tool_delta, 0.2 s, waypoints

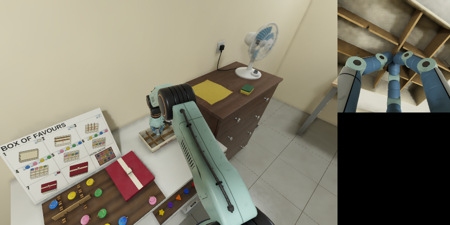R -67 740 659, 4 100 -2, -81 2 -59, 0, tips 0 -10 146, 6 3 146, -5 4 146. Base. Camera 779, 0 65 76, 100 0 0

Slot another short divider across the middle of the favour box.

R500500502500500500504t500513493i483490488m518489487 B500500500
